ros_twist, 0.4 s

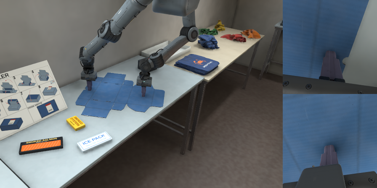R 148 10 15, 0 0 -100, -95 -31 0, 0. L 496 118 15, 1 0 -100, 95 30 1, 0. Base. Camera -370 1272 818, 34 -79 -51, -91 -42 5

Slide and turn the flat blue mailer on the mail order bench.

right_twist: {linear: {x: 0.024, y: -0.106, z: -0.002}, angular: {x: -0.01, y: 0.00, z: 0.80}}
right_gripper: {position: 0.004}
left_twist: {linear: {x: -0.115, y: 0.146, z: -0.002}, angular: {x: 0.00, y: 0.01, z: 0.80}}
left_gripper: {position: 0.000}
cmd_vel: {linear: {x: 0.000, y: 0.000}, angular: {z: 0.000}}
